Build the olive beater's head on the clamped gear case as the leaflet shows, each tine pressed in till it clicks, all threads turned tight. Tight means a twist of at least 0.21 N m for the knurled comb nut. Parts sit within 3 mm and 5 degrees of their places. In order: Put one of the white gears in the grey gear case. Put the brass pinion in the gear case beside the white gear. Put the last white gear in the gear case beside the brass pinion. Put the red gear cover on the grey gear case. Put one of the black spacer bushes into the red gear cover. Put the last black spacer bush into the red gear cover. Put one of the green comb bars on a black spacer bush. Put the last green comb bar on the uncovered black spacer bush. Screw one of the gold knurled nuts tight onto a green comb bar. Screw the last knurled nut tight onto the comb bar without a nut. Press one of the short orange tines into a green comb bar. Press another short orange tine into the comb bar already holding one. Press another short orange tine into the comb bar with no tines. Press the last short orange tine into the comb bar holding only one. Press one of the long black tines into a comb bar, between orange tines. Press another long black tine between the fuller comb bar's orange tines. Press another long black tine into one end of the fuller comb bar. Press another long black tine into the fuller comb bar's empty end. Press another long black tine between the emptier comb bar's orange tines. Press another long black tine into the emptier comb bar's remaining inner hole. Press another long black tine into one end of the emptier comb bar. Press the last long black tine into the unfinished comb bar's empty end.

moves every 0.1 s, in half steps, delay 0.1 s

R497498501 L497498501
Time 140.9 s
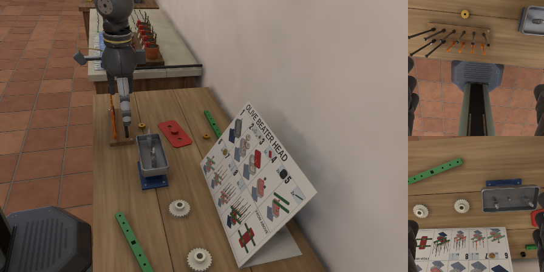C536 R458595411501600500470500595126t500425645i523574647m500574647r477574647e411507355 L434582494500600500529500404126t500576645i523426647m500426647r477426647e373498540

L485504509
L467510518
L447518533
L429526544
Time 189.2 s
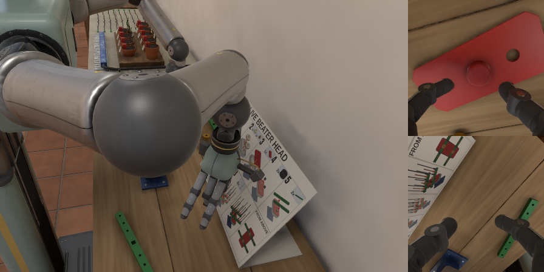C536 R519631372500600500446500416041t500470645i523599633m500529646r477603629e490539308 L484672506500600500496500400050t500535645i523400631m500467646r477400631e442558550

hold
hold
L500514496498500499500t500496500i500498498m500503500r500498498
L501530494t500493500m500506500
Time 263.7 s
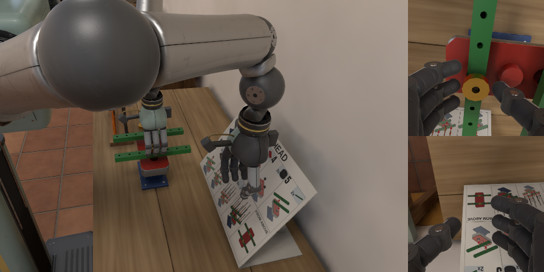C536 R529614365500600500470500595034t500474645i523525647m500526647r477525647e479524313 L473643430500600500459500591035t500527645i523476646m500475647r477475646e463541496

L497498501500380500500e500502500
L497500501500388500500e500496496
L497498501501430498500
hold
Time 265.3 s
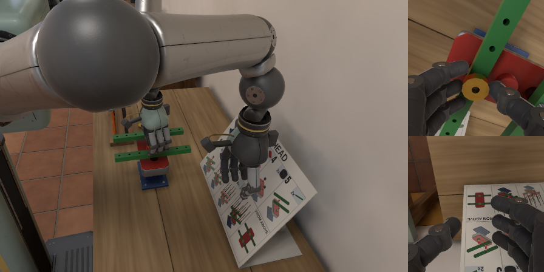C536 R529614365500600500470500595034t500474645i523525647m500526647r477525647e479525313 L473643430500600500450500587026t500522645i523483646m500479647r477482646e462538495

L498498499498620499500r500504499e494474489
L498498499499620502500i500503499m500510498r500504499
L498498499499620502500i500502500e493474486
L496498498500620500500
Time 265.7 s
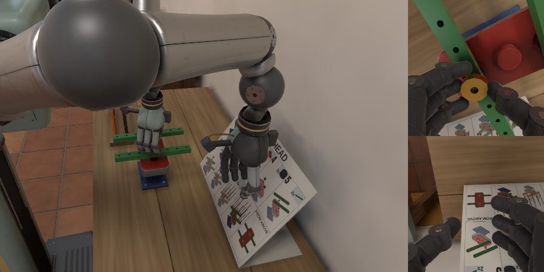C536 R529614365500600500470500595034t500474645i523525647m500526647r477525647e479524313 L473643430500600500537500593024t500520644i523487645m500478647r477486645e461532493

L496498498500620500500m500511497e493474481
L496498498500620500500i500501500
L496498500498618499500e490472482
L496498500498620499500
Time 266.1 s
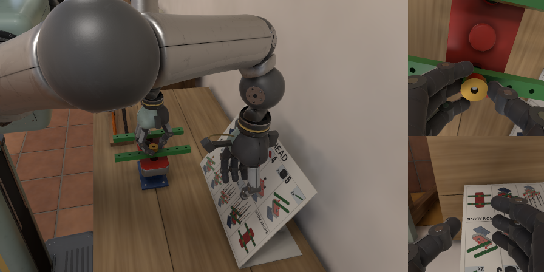C536 R529614365500600500470500595034t500474645i523525647m500526647r477525647e479525313 L473643430500600500596500529024t500520644i523488645m500478647r477487645e459526489

L496498500500618500500
L495498502500620500500e488472473
L495498502500618500500
L495498502500620500500
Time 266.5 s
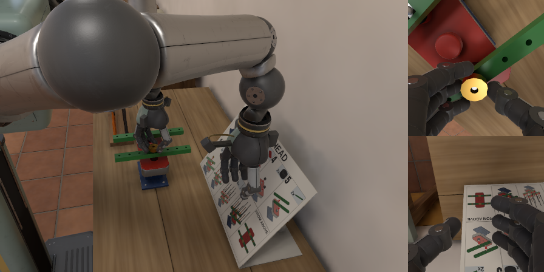C536 R529614365500600500470500595034t500474645i523525647m500526647r477525647e479525313 L473643430500600499583500444024t500520644i523488645m500478647r477487645e457520484

L497498503500620500500e488476473
L497496503500618500500
L497496503500620500500
L498498504498618499500e493490486
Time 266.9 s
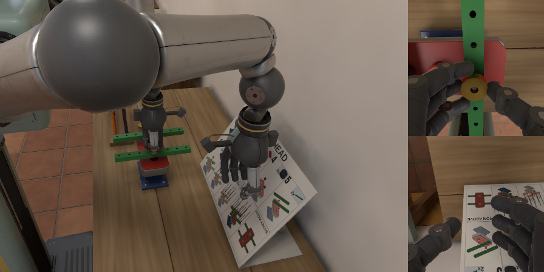C536 R529614365500600500470500595034t500474645i523525647m500526647r477525647e479525313 L472643430499600500508500400024t500520644i523489645m500478647r477487645e454514478

L498498504498620499500e497494492
L498498504500620500500e503502503
L501498503500618500500
L501496503500620500500
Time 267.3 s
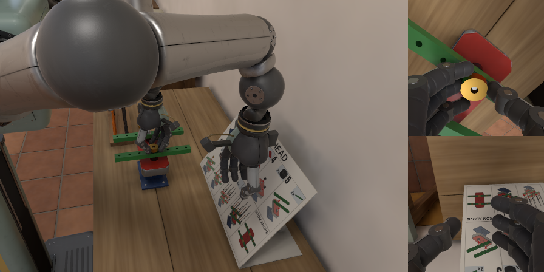C536 R529614365500600500470500595034t500474645i523525647m500526647r477525647e479524314 L472643430499600501427500431024t500520644i523489645m500478647r477487645e453513476

L501496503498612499500
L502498501498570499500
Lm500512497
L502496501
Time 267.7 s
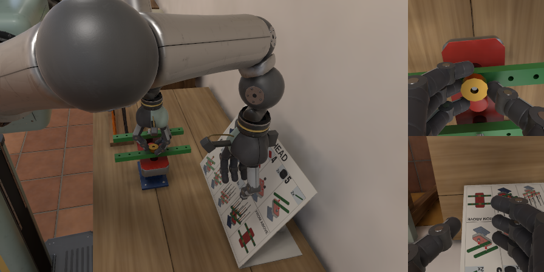C536 R529614365500600500470500595034t500474645i523525647m500526647r477525647e479525314 L472643430500600500401500489024t500520644i523489645m500478647r477487645e451510472

L502496501500500500500
hold
hold
L502496501499496497500t500491497m500509497
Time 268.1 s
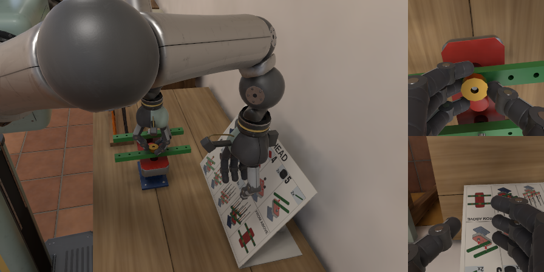C536 R529614365500600500470500595034t500474645i523525647m500526647r477525647e479525314 L472643430499600501400499490024t500520644i523489645m500478647r477487645e451510472

L502498501499492497500t500497499m500503499e507510514
L502498501500488500500t500501500m500499500e512516521
L502496501500478500500i500499500r500499500
L500498500500440500500i500498500m500499500r500498500
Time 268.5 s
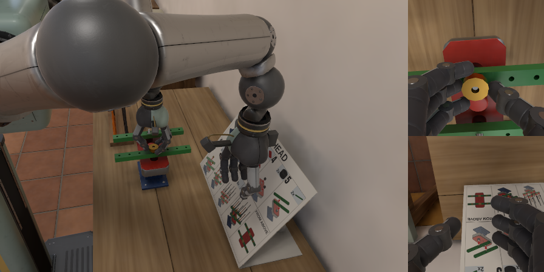C536 R529613365500600500470500595034t500474645i523525647m500526647r477525647e479525314 L472643430500600500401500484026t500522645i523489645m500478647r477487645e452511474

L498498499500402500500t500500499m500498500
L497498501500384500500t500502499i500496500m500496500r500496500
L499500502501382498500t500505500i500492501m500496500r500492501
L499500502501380498500t500506500i500490501r500492501
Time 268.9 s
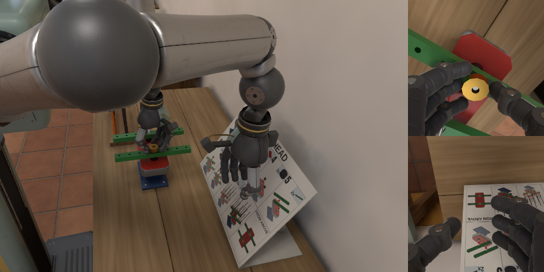C536 R529614365500600500470500595034t500474645i523525647m500526647r477525647e479525314 L473643430499600500436500423030t500524644i523486645m500476647r477484645e455515480

L497498501500380500500t500504500i500491501m500500499r500493501
L495498502500380500500t500501500i500494501r500495501
L497500501500382500500r500497501e510526520
L497500501500380500500r500498501
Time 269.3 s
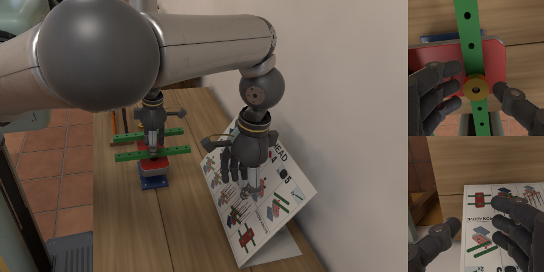C536 R529614365500600500470500595034t500474645i523525647m500526647r477525647e479525313 L473643430499600500520500402035t500528644i523476646m500475646r477477646e458522486

L497498501500380500500
L497498501501380498500
L497500501503382499500e508524510
L497500501500382500500
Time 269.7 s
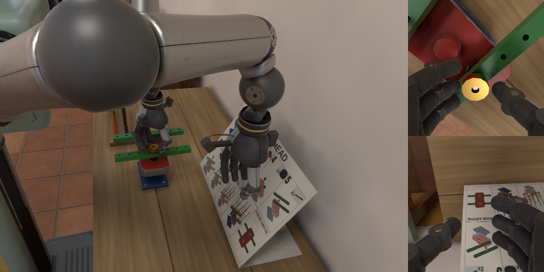C536 R529614365500600500470500595034t500474645i523525647m500526647r477525647e479525313 L473643430500600500589500455034t500527645i523476646m500475646r477475647e460528491

L497498501500380500500
L497498503500380500500e505520509
L497500503500380500500e503512503
L497500501500380500500
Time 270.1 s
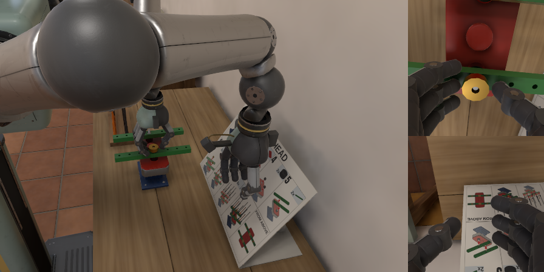C536 R529614365500600500470500595034t500474645i523525647m500526647r477525647e479525313 L473643430500600500591500541034t500527645i523476646m500475646r477475647e461533494

L497498501500380500500
L497498501500380500500e506526507
L497500501501382498500
L497500501503380499500
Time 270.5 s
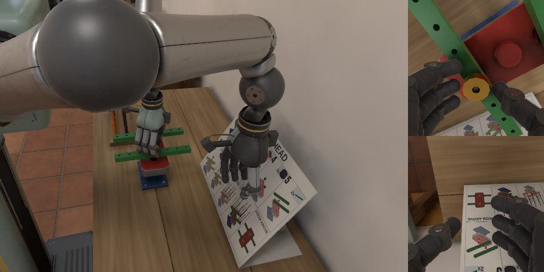C536 R529614365500600500470500595034t500474645i523525647m500526647r477525647e479525313 L473643430501600500513500599034t500527645i523476646m500475646r477475647e462539496

L496498500500382500500e504520506
L497498501500382500500e502510501
L497498501500380500500e499492497
L497500501501382498500e500494496
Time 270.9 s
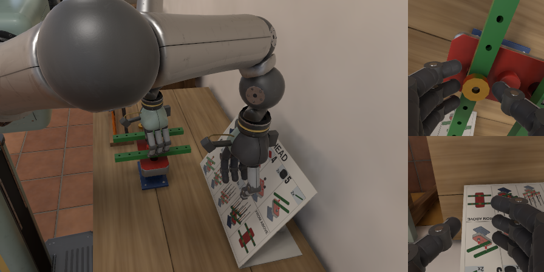C536 R529614365500600500470500595034t500474645i523525647m500526647r477525647e479525313 L473643430500600500440500580034t500527645i523476646m500475646r477475647e463542497

L497498501501388498500
L497498501500430500500
L499498502498474499500
hold
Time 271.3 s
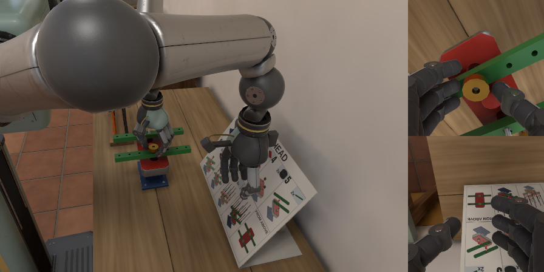C536 R529614365500600500470500595034t500474645i523525647m500526647r477525647e479525313 L473643430500600500404500528034t500527645i523476646m500475646r477475647e463543497

hold
hold
hold
L497500501500504500500t500497500i500503500m500503500r500503500
L497500501500508500500t500494500i500504500m500506500r500505500
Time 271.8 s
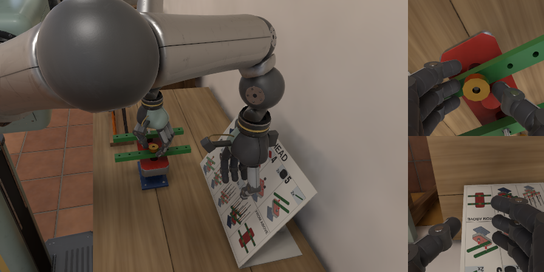C536 R529614365500600500470500595034t500474645i523525647m500526647r477525647e479525313 L473643430500600500404500528034t500527645i523476646m500475646r477475647e463543497

L497498503500510500500t500491500m500509500
L497498503500520500500t500496500i500504500m500504500r500505500
L497498501500558500500t500501500i500504500m500499500r500505500e498482490
L497498501500596500500i500504500
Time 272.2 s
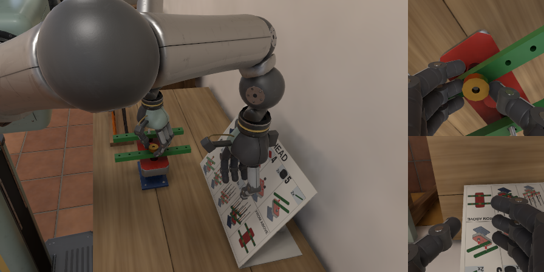C536 R529614365500600500470500595034t500474645i523525647m500526647r477525647e479525313 L473643430500600500409500541025t500522645i523480646m500479647r477481647e463543497

L497498501500616500500t500499500i500499500m500501500r500499500
L497500501500620500500t500493498i500500499m500504499r500501499e496474489
L497500501500620500500t500488497i500502499m500507499r500503499
L497498501500620500500t500486496i500505499m500508498r500506498e493470486
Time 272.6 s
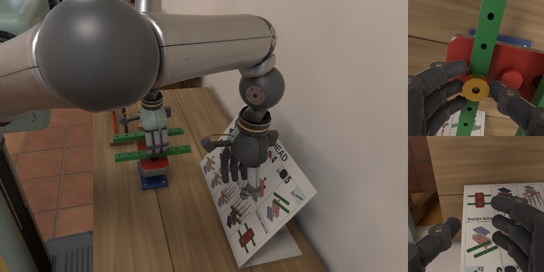C536 R529614365500600500470500595034t500474645i523525647m500526647r477525647e479525313 L473643430500600501471500596025t500522645i523482646m500479647r477483646e462537495

L497498501499618502500t500488496m500508498
L496498498499620502500i500504499m500510497
L496498498500620500500t500489496m500511497r500502499e494472484
L496498498498622499500r500502500
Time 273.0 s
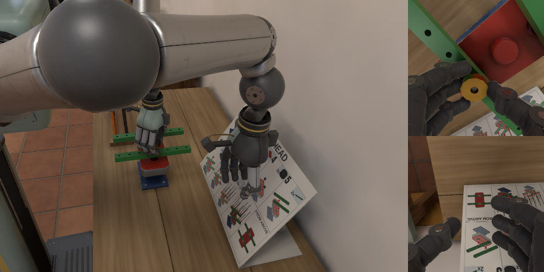C536 R529614365500600500470500595034t500474645i523525647m500526647r477525647e479525313 L473643430500600500557500582023t500519644i523486645m500479647r477488645e461532492

L496498498500618500500i500501500e493472481
L496498500500618500500
L496498500499618502500e490472478
L496498500499620502500
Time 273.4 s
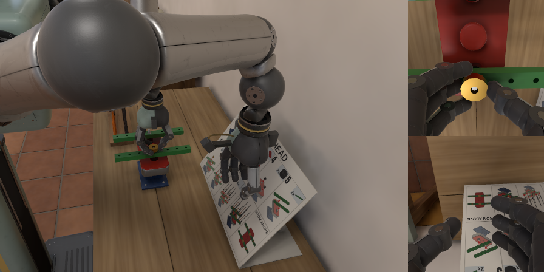C536 R529614365500600500470500595034t500474645i523525647m500526647r477525647e479524313 L473643430500600500600500507023t500519644i523487645m500479647r477489645e459525488

L495496502500620500500
L495498502498618499500e489474475
L495498502500618500500
L497496503500620500500
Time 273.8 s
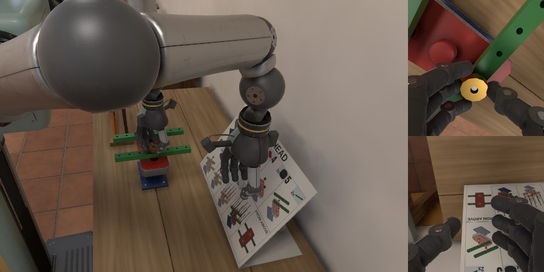C536 R529614365500600500470500595034t500474645i523525647m500526647r477525647e479525313 L473643430499600500568500427023t500519644i523487645m500479647r477489645e457519483

L497498503500620500500
L498498504498618499500e486476469
L498496504498620499500e489482477
L498496504500618500500e497494492
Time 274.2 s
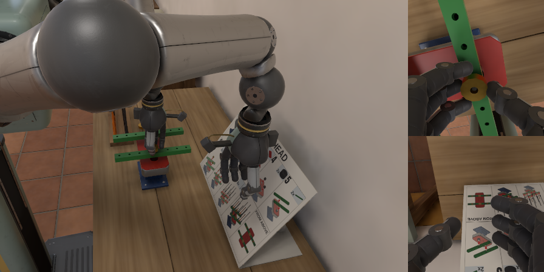C536 R529614365500600500470500595034t500474645i523525647m500526647r477525647e479525314 L472643430499600500485500401023t500519644i523487645m500478647r477489645e454514477

L500498504500618500500e503504503
L501498503498618499500e500500500
L501496503498618499500
L501496503501612498500
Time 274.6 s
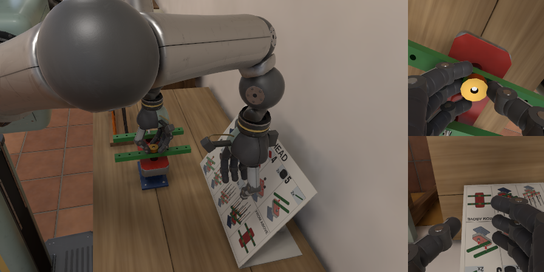C536 R529614365500600500470500595034t500474645i523525647m500526647r477525647e479525314 L472644430499600500414499450023t500519644i523487645m500479647r477489645e453513476

L502496501501570498500
hold
L502498501498502499500
L502496501498500499500
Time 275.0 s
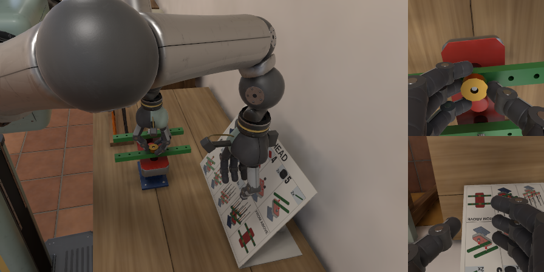C536 R529614365500600500470500595034t500474645i523525647m500526647r477525647e479525314 L472644430500600501401500490023t500519644i523487645m500479647r477489645e451510472

Li500501500m500512496
hold
Lt500492497m500509497
L502498501500496500500t500497499m500503499
L502498501500492500500t500501500i500499500m500499500e509512515
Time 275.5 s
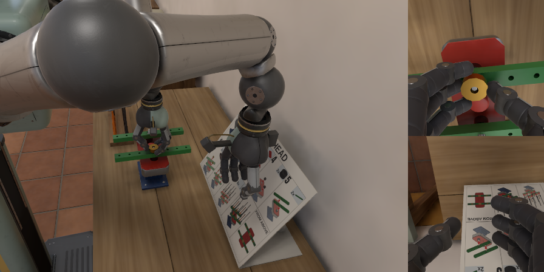C536 R529614365500600500470500595034t500474645i523525647m500526647r477525647e479525314 L472644430500600501400500490023t500519644i523488645m500479647r477489645e451510472

L502496501499488497500i500498500r500499500e511516523
L500498500499478497500m500499500r500498500
L500498500500442500500t500500499i500497500m500498500
L500498500500402500500t500502499i500496500m500496500r500496500
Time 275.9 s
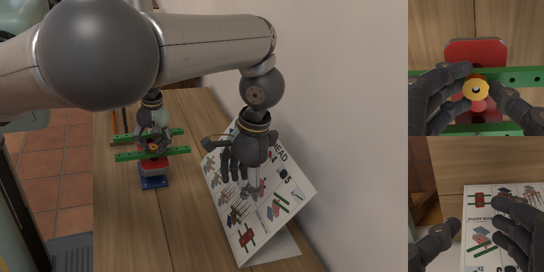C536 R529614365500600500470500595034t500474645i523525647m500526647r477525647e479524314 L472643430500600500402500481026t500522645i523487645m500478647r477489645e453512475

L497498501500384500500t500505500i500492501m500495500r500491501
L497500501500382500500t500505500i500491502m500498500r500489502
L497500501500382500500
L497498503500382500500t500501500i500495501r500494501
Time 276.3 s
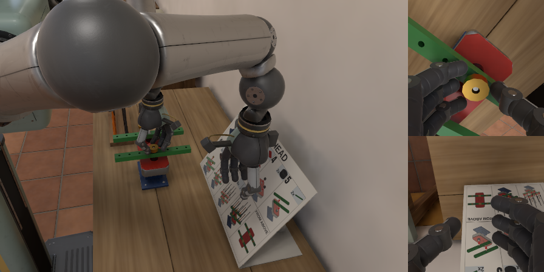C536 R529614365500600500470500595034t500474645i523525647m500526647r477525647e479525314 L473643430499600500446500416034t500526645i523480645m500474647r477482645e456518482

L497498503500380500500m500501499e510528520
L497500501501382498500i500498500r500498500
L498500499501380498500
L497500501500380500500
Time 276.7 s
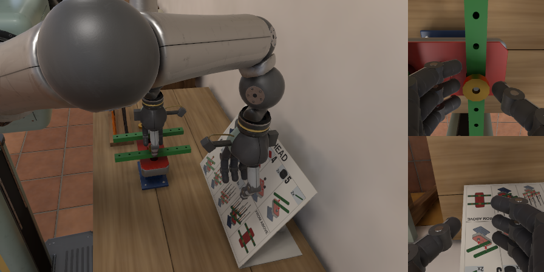C536 R529614365500600500470500595034t500474645i523525647m500526647r477525647e479525313 L473643430500600500531500405034t500527645i523476646m500475647r477476646e458524487

L497498501500382500500e509528515
L497498503500382500500
L497498501500382500500
L496500500500382500500e507526510
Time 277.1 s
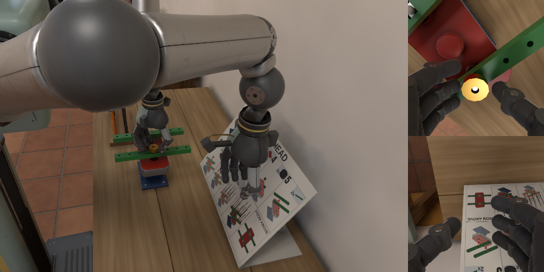C536 R529614365500600500470500595034t500474645i523525647m500526647r477525647e479525313 L473643430500600500594500465034t500527645i523475646m500475646r477475646e460530492

L497500501500380500500e503512503
L497498501500382500500
L497498501500380500500
L497500503500382500500e506526507
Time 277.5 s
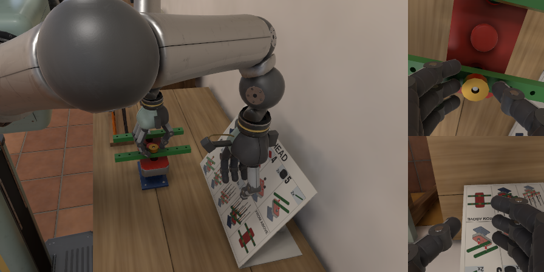C536 R529614365500600500470500595034t500474645i523525647m500526647r477525647e479525313 L473643430500600499586500551034t500527645i523475646m500475646r477475646e461535494

L497500503500380500500
L497498501500382500500
L497498501502382501500
L497498501503382499500e503510497
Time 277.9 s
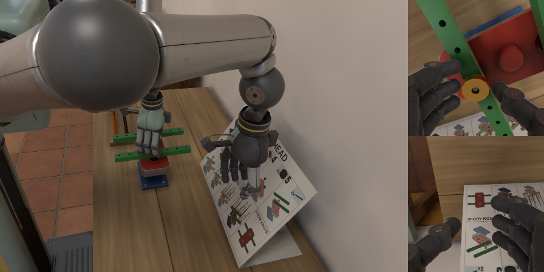C536 R529614365500600500470500595034t500474645i523525647m500526647r477525647e479525313 L473643430500600499514501599034t500527645i523475646m500475646r477475646e462541497

L497500501501382498500e500492496
L497498501501380498500e499488497
L497498501500380500500
L497500501500390500500e503518508
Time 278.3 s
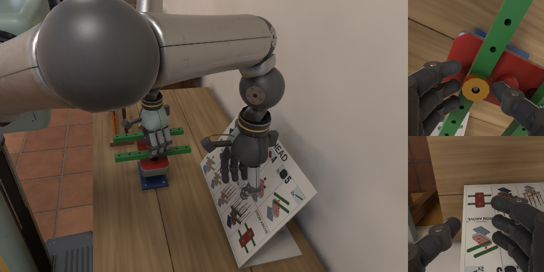C536 R529614365500600500470500595034t500474645i523525647m500526647r477525647e479525313 L473643430500600501431500573034t500527645i523475646m500475646r477475646e463541496

L497500501500430500500
L499498502501476498500
hold
hold
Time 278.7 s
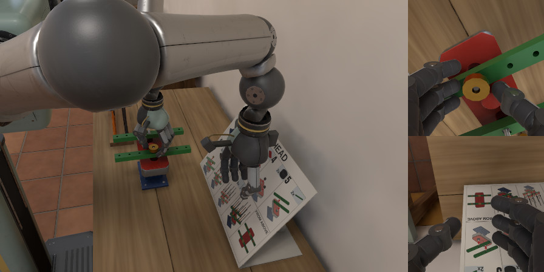C536 R529614365500600500470500595034t500474645i523525647m500526647r477525647e479525314 L473643430500600501404500527034t500527645i523475646m500475646r477475646e463543497

hold
hold
L497500501500502500500t500497500i500503500m500503500r500503500
L497498501500506500500t500494500i500505500m500506500r500505500
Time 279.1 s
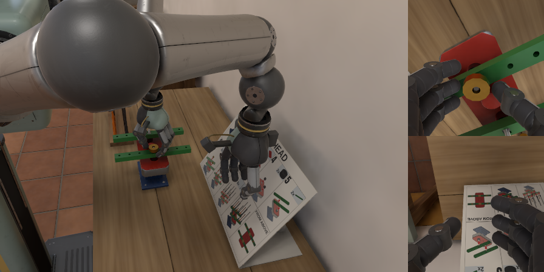C536 R529614365500600500470500595034t500474645i523525647m500526647r477525647e479525313 L473643430500600501404500528034t500527645i523475646m500475646r477475646e463543497

L497498501500510500500t500493500
L497498501498520499500t500496500i500505500r500505500
L497500501498558499500t500501500i500505500m500499500r500505500
L497500503500596500500i500505500e497478492
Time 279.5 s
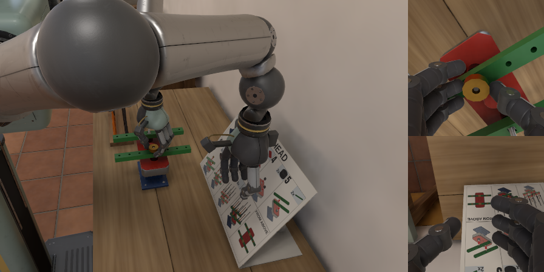C536 R529614365500600500470500595034t500474645i523525647m500526647r477525647e479525313 L473643430500600500409500541026t500523645i523480646m500479647r477481646e463543497

L497498501500616500500t500495498i500501499m500503499r500501499
L497498501500618500500t500489497i500502499m500506499r500502499
L497498501500620500500t500485495i500503498m500509498r500504498e495474487
L497498501499620502500t500487496
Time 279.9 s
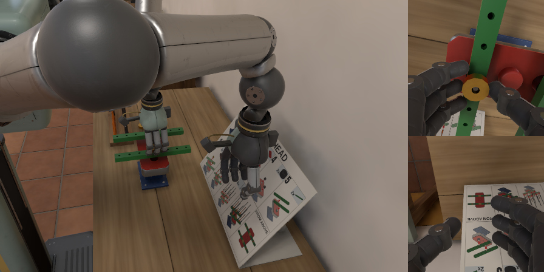C536 R529614365500600500470500595034t500474645i523525647m500526647r477525647e479525313 L472644430501600500471500596024t500521644i523484646m500479647r477484646e462538495

L498498499499618502500i500503499m500509497e494472484
L499498497500620500500
L497498497500620500500m500510497r500501500
L496498498498622499500i500501500e492472483
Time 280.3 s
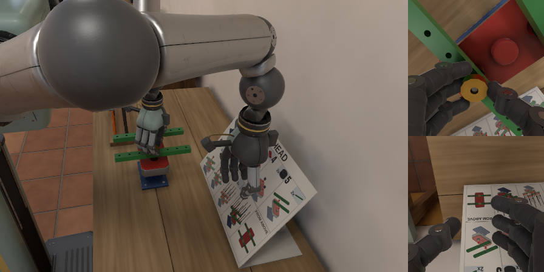C536 R529614365500600500470500595034t500474645i523525647m500526647r477525647e479525314 L473644430500600500556500583023t500519644i523487644m500479647r477487644e461532492

L496498498498620499500
L496498498500620500500
L496498500499618502500e492474479
L496496500499618502500
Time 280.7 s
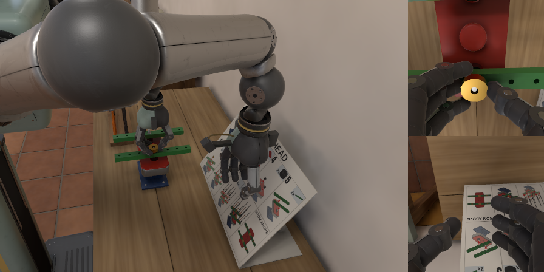C536 R529614365500600500470500595034t500474645i523525647m500526647r477525647e479525313 L473644430500600500600500508023t500519644i523487644m500479647r477487645e459526489

L496496500500620500500
L496498500500620500500
L495498502500620500500m500511497r500501500e488472473
L495496502498620499500
